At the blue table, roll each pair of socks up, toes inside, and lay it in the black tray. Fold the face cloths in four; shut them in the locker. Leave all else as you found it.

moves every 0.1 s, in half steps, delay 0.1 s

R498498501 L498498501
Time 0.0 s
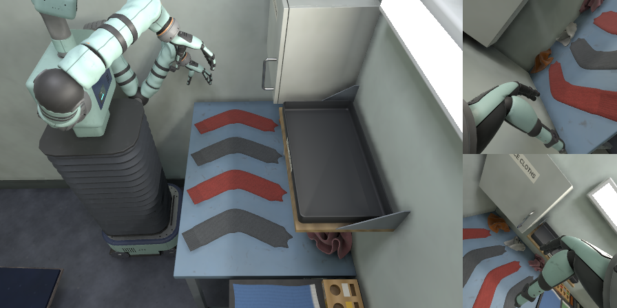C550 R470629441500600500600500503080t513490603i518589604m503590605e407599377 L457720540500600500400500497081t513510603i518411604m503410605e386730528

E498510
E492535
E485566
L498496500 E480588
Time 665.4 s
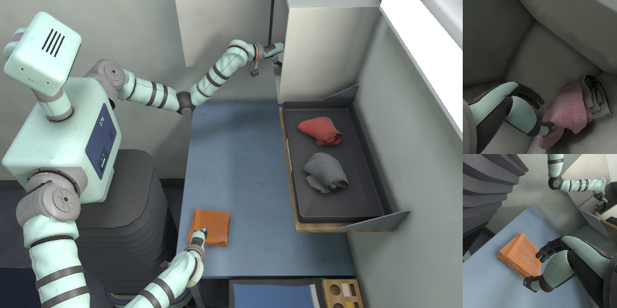C550 R468741354504598520519479596040t513513604i517565605m504566605e420674272 L547664497567572519431569480037t513486605i518436605m503436605e448698480

L472490495
L472488495
L470486495500502502500
L469484491500506504500
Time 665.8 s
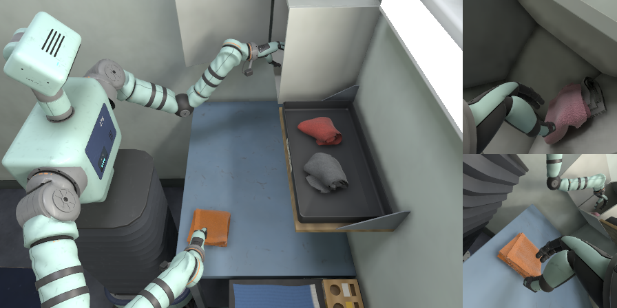C550 R468741354504598520519479596040t513513604i517565605m504566605e420674272 L542663496567572519431570480037t513486605i518436605m503436605e446700479

L467482489499510506500
L465482489499510506500
L465482489497508506500
L465482487497508506500
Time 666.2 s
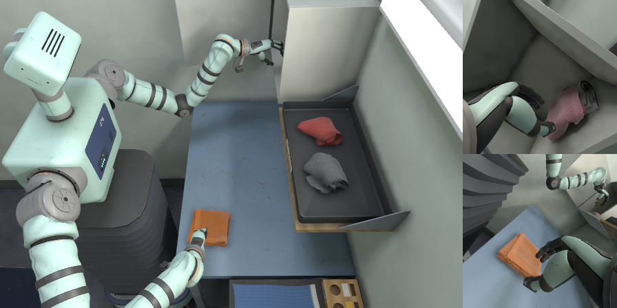C550 R468741354504598520519479596040t513513604i517565605m504566605e420674272 L535660493565574515427567484037t513486605i518436605m503436605e446701479

L473486489500508504500
L486492497
L496496502500500502500
hold
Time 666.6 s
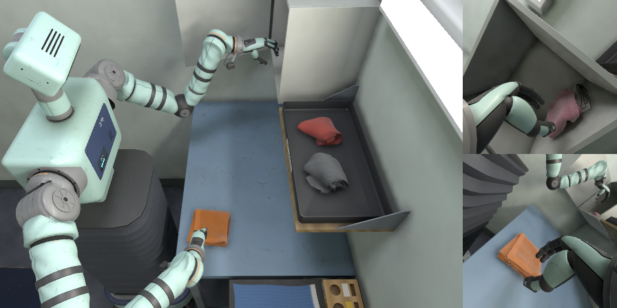C550 R468741354504598520519479596040t513513604i517565605m504566605e420674272 L530657491564576512425565487037t513486605i518436605m503436605e446701479

hold
L484512478500512504500t500499500
L468526455499526510500t501492499i500505500m500502500
L463532448499530512500t500498500i500502500
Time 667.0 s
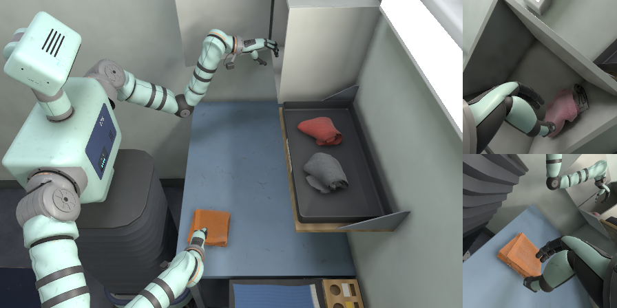C550 R468741354504598520519479596040t513513604i517565605m504566605e420674272 L529659489563577509423563490037t513485605i518436605m503436605e445701479

L463534448501530512500t500493499i500504500m500502500
L465534448501530512500t500501500i501500500
L465534448499530512500t500501500i501500500m500501500
L465534448499530512500i500499500e483518492
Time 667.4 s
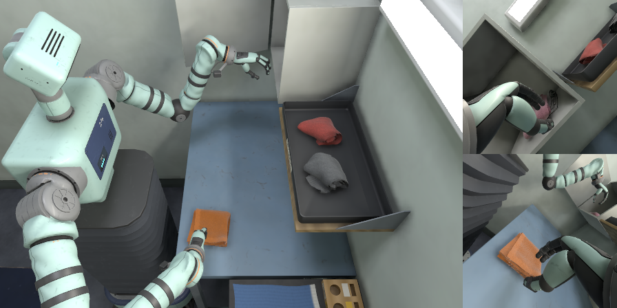C550 R468741354504598520519479596040t513513604i517565605m504566605e420674272 L521667477556583496418556508029t513480604i518440605m503438605e441706478

L467536449501530512500e483516492
L475542447503530510500e481516492
L483550448503530510500e479518490
L485552450503530508500e479518490
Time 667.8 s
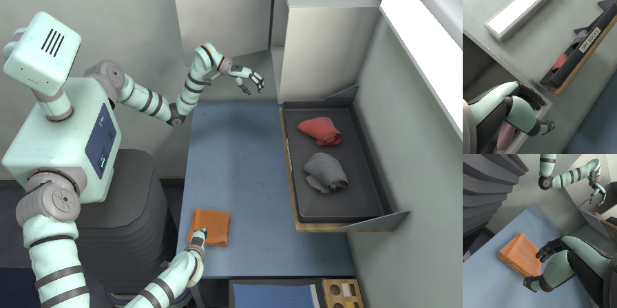C550 R468741354504598520519479596040t513513604i517565605m504566605e420674272 L514676465547587486417549527031t513482604i518439605m503439605e437710476

L487554449505528509500e481518488
L487554449505528509500e483516486
L487552451505528509500e483514486
L487552449503528508500e484510497
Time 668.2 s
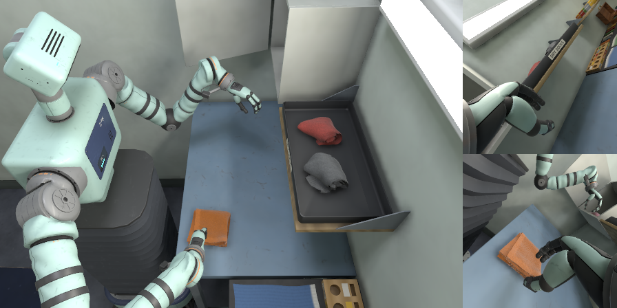C550 R468741354504598520519479596040t513513604i517565605m504566605e420674272 L511688453538590480422543546031t513482604i518439605m503439605e432714473

L487552449503528508500e483506514
L487552451505528509500e487504513
L485554450505528509500e492506495
L487552451503528508500e495508485
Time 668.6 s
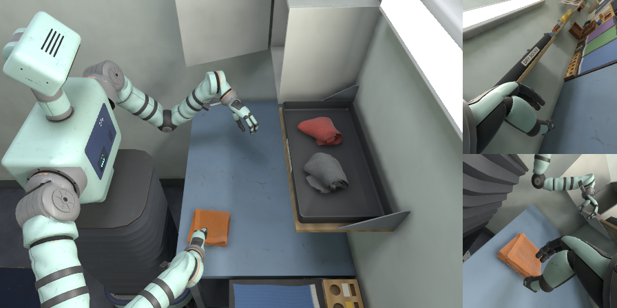C550 R468741354504598520519479596040t513513604i517565605m504566605e420674272 L509701441528593477432536564031t513482604i518439605m503439605e428716474

L485552448503528506500e497506488
L477550450506528505500e491502505
L466548453504528502500e487504511
L462544454504528502500e484508498
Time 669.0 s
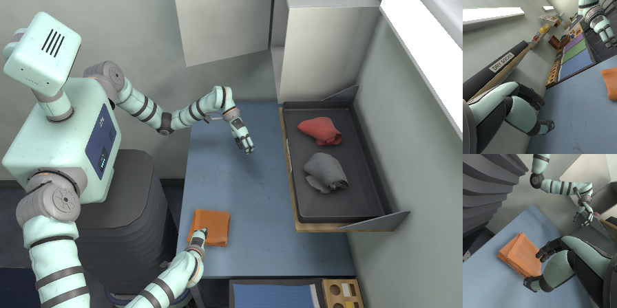C550 R468741354504598520519479596040t513513604i517565605m504566605e420674272 L505713430518595476445530578031t513482604i518439605m503439605e427718472

L462546456504528502500e487510487
L462546454504528502500e489508491
L464546452504526502500e493502505
L464546452504526502500e496500504
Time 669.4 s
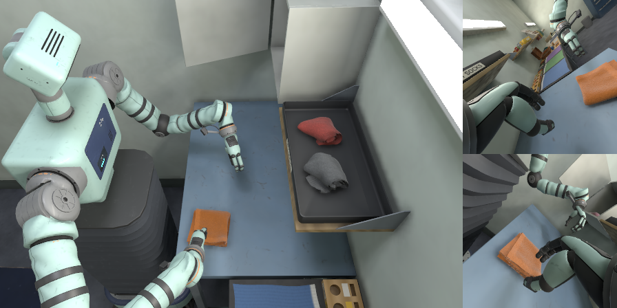C550 R468741354504598520519479596040t513513604i517565605m504566605e420674272 L496724419511596476463527589031t513482604i518439605m503439605e423720471

L462546454504528502500e497504492
L462544454504528502500e502500498
L462546454504526502500e504498498
L458550458502526500500
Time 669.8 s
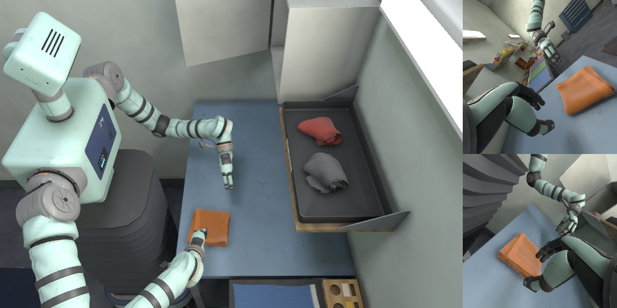C550 R468741354504598520519479596040t513513604i517565605m504566605e420674272 L488735408505597478482523596031t513482604i518439605m503439605e423720471

L452554459500528500500e493506491
L448558459500528500500e496502498
L453554465502524500500
L470530479502514500500
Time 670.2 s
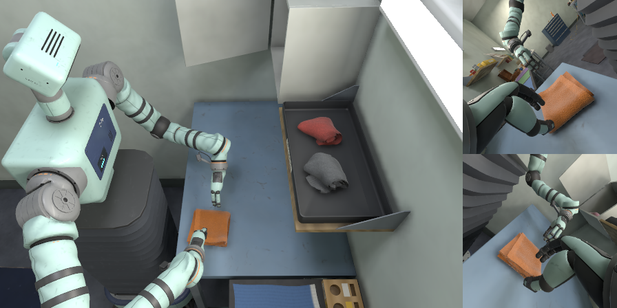C550 R468741354504598520519479596040t513513604i517565605m504566605e420674272 L478748399500598479502521598031t513482604i518439605m503439605e421721470

L488508495500506500500
L498498502
hold
hold
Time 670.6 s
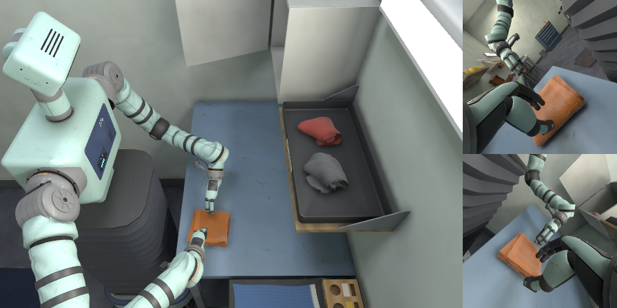C550 R468741354504598520519479596040t513513604i517565605m504566605e420674272 L474752396498598479509521597031t513482604i518439605m503439605e421721468

hold
hold
L500496504
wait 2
L498498502
hold
L498504502
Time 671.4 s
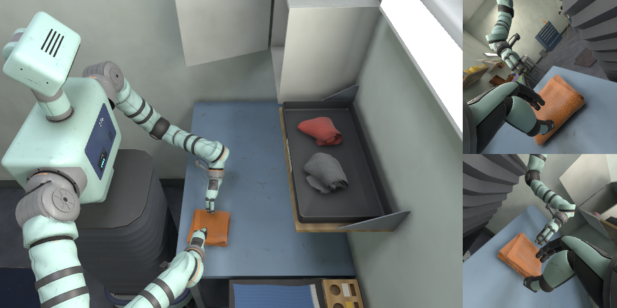C550 R468741354504598520519479596040t513513604i517565605m504566605e420674272 L475752396498598479509521597031t513482604i518439605m503439605e421721469

L498518500e507496509
L498526500e507496511
L500528502
L498526502
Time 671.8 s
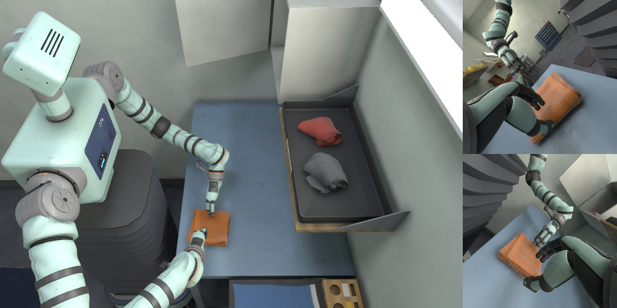C550 R468741354504598520519479596040t513513604i517565605m504566605e420674272 L475756396498598479509521597031t513482604i518439605m503439605e422720470

L498516502
L498510502
L498510502
L498508502
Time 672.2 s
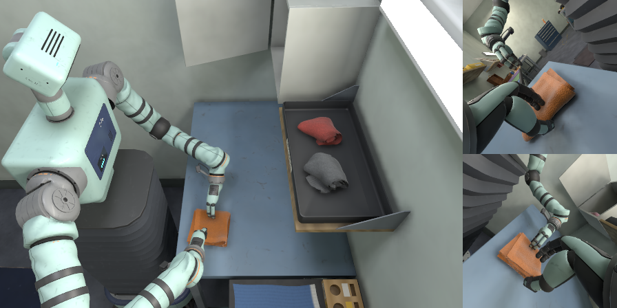C550 R468741354504598520519479596040t513513604i517565605m504566605e420674272 L475761396498598479509521597031t513482604i518439605m503439605e421721469

hold
hold
L498500500498500500500t500498500i500502500m500502500
L498502498494500501500t500496500i500504500m500504500
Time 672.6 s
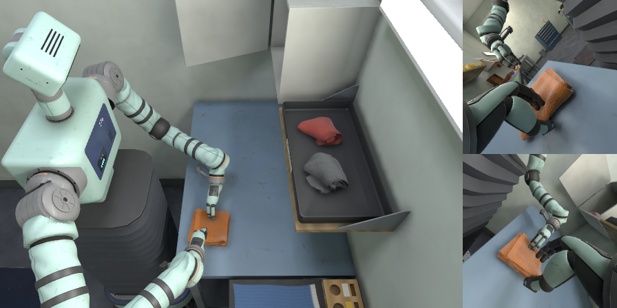C550 R468741354504598520519479596040t513513604i517565605m504566605e420674272 L475762396498598479509521597031t513482604i518439605m503439605e421721468

L498502498490500501500i500504500
L498500498490500501500t500496500i500504500m500504500e499500506
L498500498488500501500t500496500i500504500m500504500e503498510
L498502500484500500500i500504500m500504501
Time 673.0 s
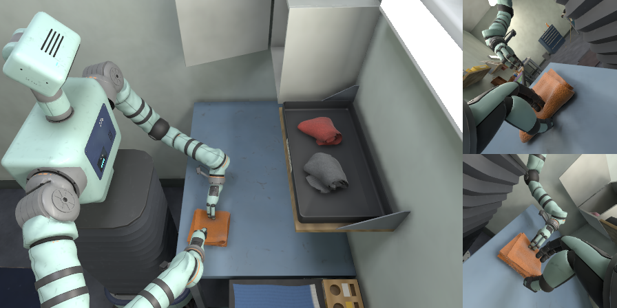C550 R468741354504598520519479596040t513513604i517565605m504566605e420674272 L475762395497596472508528596024t513479604i518443605m503443605e420721469

L498502500480500502500t500496500i500504500m500504501
L498502500480500502500t500496500i500505500m500504500
L498502500484500500500t500495500i500505500m500506500
L498504500490500501500i500506500m500506499
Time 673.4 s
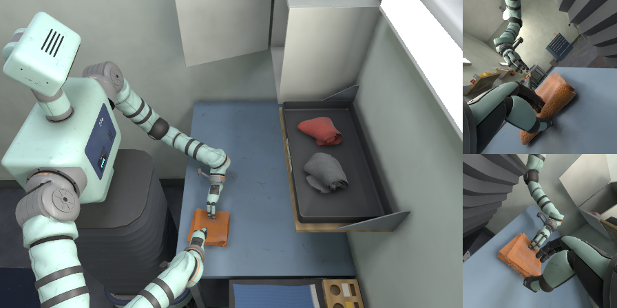C550 R468741354504598520519479596040t513513604i517565605m504566605e420674272 L475762394496591459508541591019t513477605i518446606m503446606e419722469

Lt499500500i500507500m500507500
Lt500501500i500508499m500503499
Lt500496499i500506498m500504498
Lt500489498i499509497m500506497
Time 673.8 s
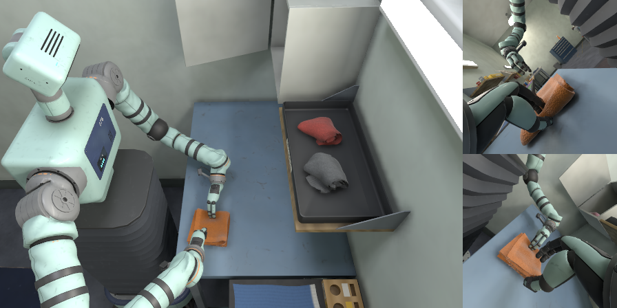C550 R468741354504598520519479596040t513513604i517565605m504566605e420674272 L475762394496589455508545589015t513476605i518449607m503448607e418722468

Lt501483495i499512495m501508496
Lt501481494i499513495
hold
Lt500486495
Lm500506498
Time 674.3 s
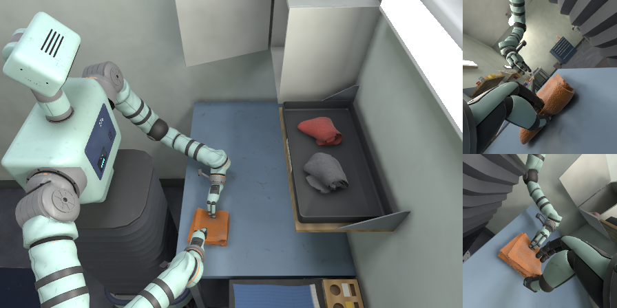C550 R468741354504598520519479596040t513513604i517565605m504566605e420674272 L475762394496589455508545589007t515471604i517452605m504450605e418722468

L496498502
L496490500
L498484500
L498480500i500512496m500506498
L498478500
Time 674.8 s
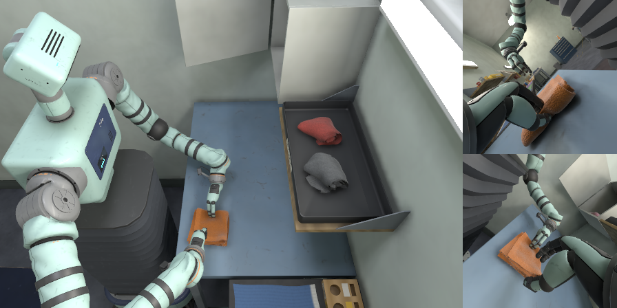C550 R468741354504598520519479596040t513513604i517565605m504566605e420674272 L475760394496589455508545589006t515470604i517452605m504452605e418722469

L498478500
L498476498t499485495
L499474494m500505498
L499474492
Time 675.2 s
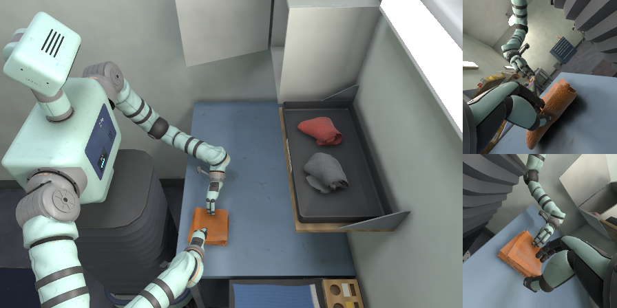C550 R468741354504598520519479596040t513513604i517565605m504566605e420674272 L475756393496590456508545589005t515471604i518453606m504452605e419722470

L499474490i498512495m500506497
L499472490
L499472492
L499472492
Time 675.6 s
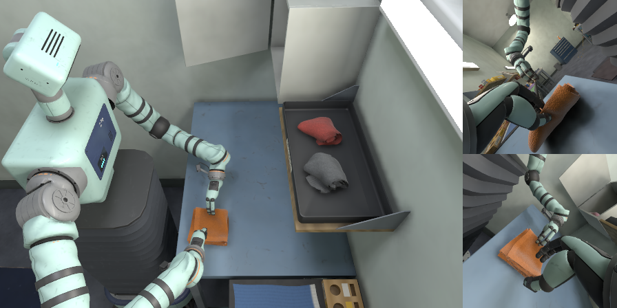C550 R468741354504598520519479596040t513513604i517565605m504566605e420674272 L475750391496590456508545589005t515470604i517453606m503453605e420721470

L499472492
L499472492
L497472492
L497470492
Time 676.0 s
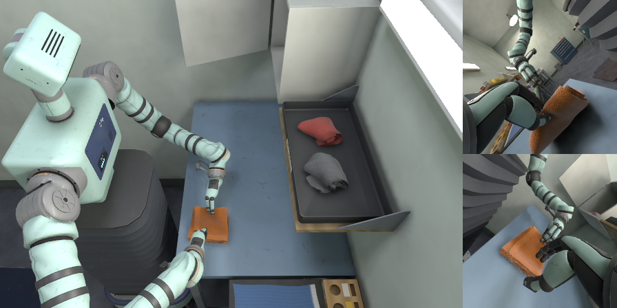C550 R468741354504598520519479596040t513513604i517565605m504566605e420674272 L475745388496590456508545589005t514470604i517453606m503453605e422720470

L499462492502500500500
L501458492504498500500
L499458490
L499456490502498498500
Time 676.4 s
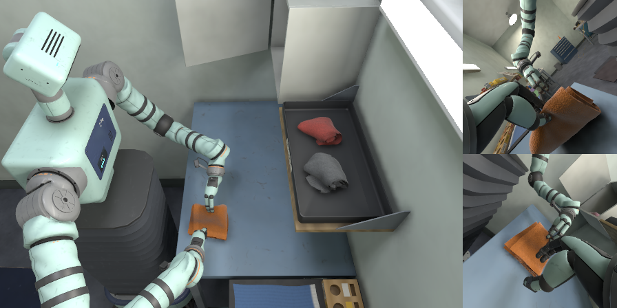C550 R468741354504598520519479596040t513513604i517565605m504566605e420674272 L475737386496590457507543590005t514470604i517453606m503453605e425719471

L499456492504498498500
L499456492504498500500
L499458490504498500500
L499456490
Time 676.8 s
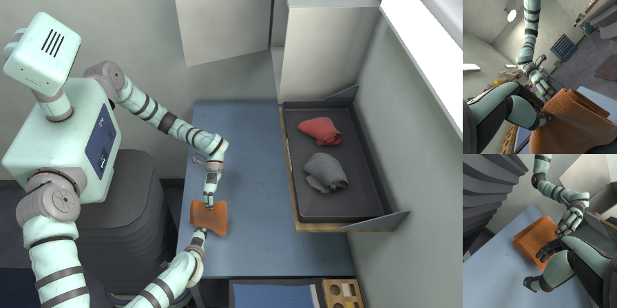C550 R468741354504598520519479596040t513513604i517565605m504566605e420674272 L475728384497592460506540591005t514471604i517453606m503453605e430716471

L499456492502498500500
L499466494504498500500
L498484498
hold
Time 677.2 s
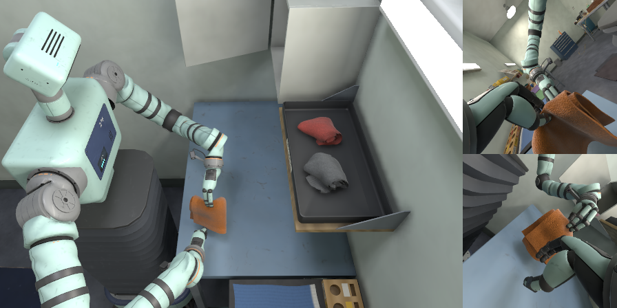C550 R468741354504598520519479596040t513513604i517565605m504566605e420674272 L475720382498593463505537593005t514471604i517453606m503453605e435712471

hold
hold
hold
hold
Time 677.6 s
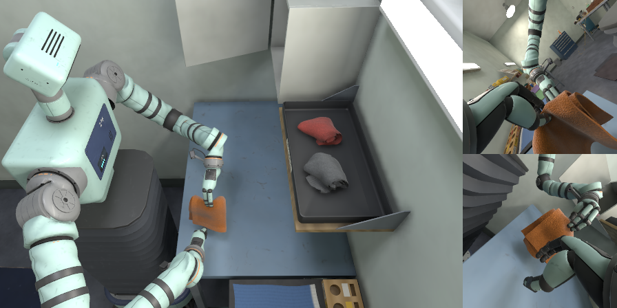C550 R468741354504598520519479596040t513513604i517565605m504566605e420674272 L475720382498593463505537593005t514471604i517453605m503453605e436712471

hold
hold
hold
hold
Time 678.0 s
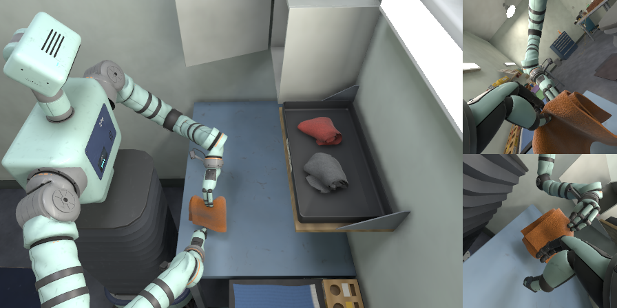C550 R468741354504598520519479596040t513513604i517565605m504566605e420674272 L475720381498593463505537593005t514471604i517453605m503453605e436712471

hold
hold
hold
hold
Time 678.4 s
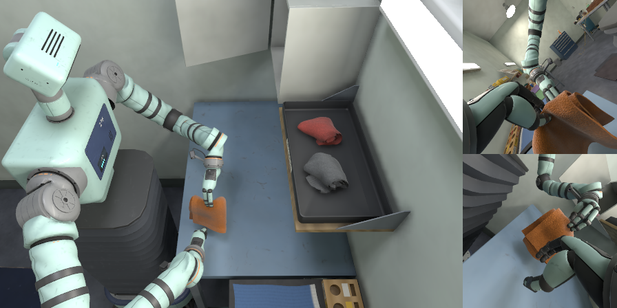C550 R468741354504598520519479596040t513513604i517565605m504566605e420674272 L475720381498593463505537593005t514471604i517453605m503453605e436712471

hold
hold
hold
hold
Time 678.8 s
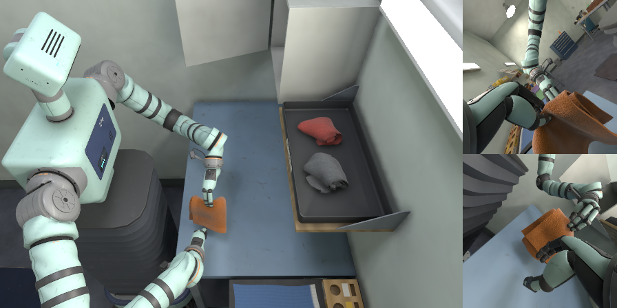C550 R468741354504598520519479596040t513513604i517565605m504566605e420674272 L475720381498593463505537593005t514471604i517453605m503453605e436712471

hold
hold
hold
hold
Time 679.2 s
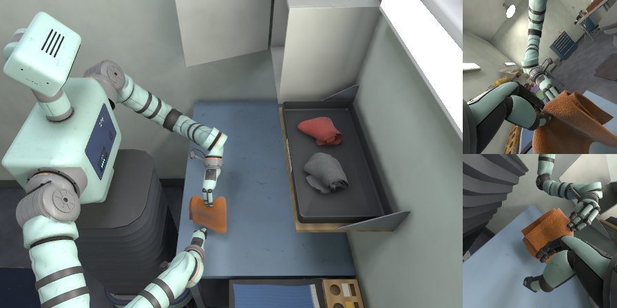C550 R468741354504598520519479596040t513513604i517565605m504566605e420674272 L475720381498593463505537593005t514471604i517453605m503453605e436712471

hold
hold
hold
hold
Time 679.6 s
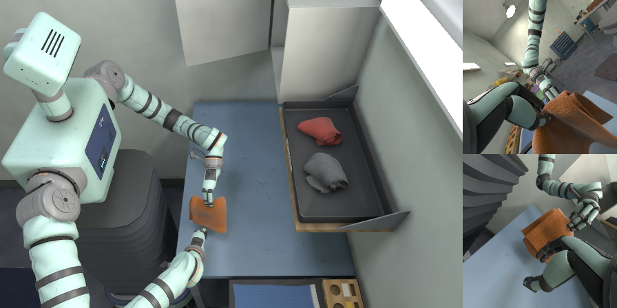C550 R468741354504598520519479596040t513513604i517565605m504566605e420674272 L475720381498593463505537593005t514471604i517453605m503453605e436712471

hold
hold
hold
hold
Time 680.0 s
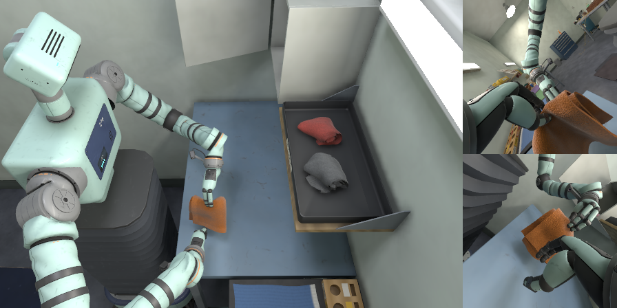C550 R468741354504598520519479596040t513513604i517565605m504566605e420674272 L475720381498593463505537593005t514471604i517453605m503453605e436712471

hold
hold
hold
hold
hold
